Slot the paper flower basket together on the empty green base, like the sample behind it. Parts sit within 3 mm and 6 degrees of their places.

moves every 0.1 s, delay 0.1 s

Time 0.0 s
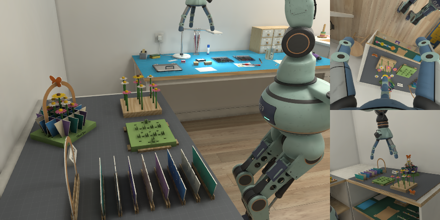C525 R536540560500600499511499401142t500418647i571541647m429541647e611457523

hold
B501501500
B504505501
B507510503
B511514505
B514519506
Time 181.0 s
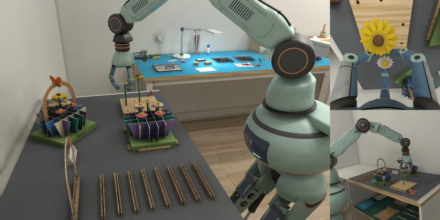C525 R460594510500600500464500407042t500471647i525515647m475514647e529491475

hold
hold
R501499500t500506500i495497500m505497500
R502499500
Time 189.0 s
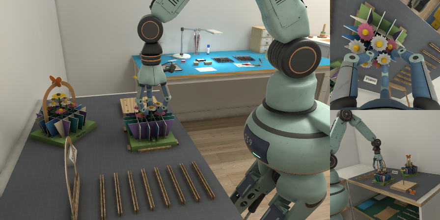C525 R492590445501600501523500403036t500474646i523513647m477513647e553466445

R501497500
R500495500
R499493500t500498500
R500488500
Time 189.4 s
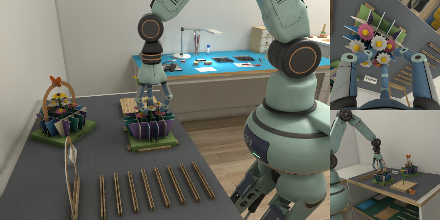C525 R492589445501600501523500403046t500469646i527516647m473515647e554466445

R500483500
R500488500
hold
R500500500
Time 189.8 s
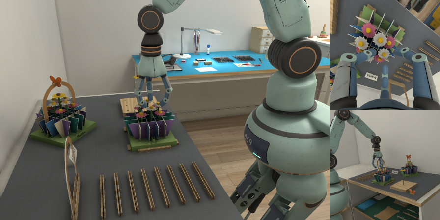C525 R492583445501600501523500403048t500468646i527516647m472516647e557464446

hold
R500499501t500496500i503502500m497502500
R497495509500502500500
R494491519500506500500t500497500
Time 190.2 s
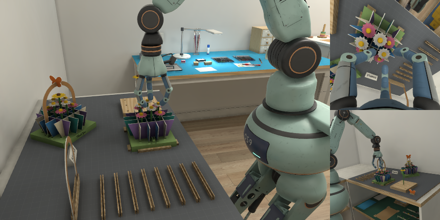C525 R492583445501600501523500403049t500468646i528516647m472516647e557464446

R491491531500511500500
R489492542500516500500
R487494548500518499500
R486496550500519499500
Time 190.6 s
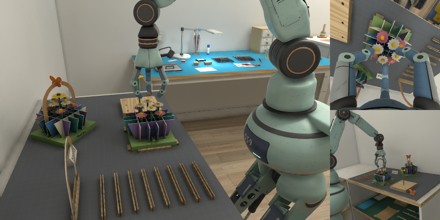C525 R488579458501600500507500400055t500465646i530518647m469518647e557464450

R486498550501519500500
R486498550501519500500
R487499551500519500500
R487501551500519499500
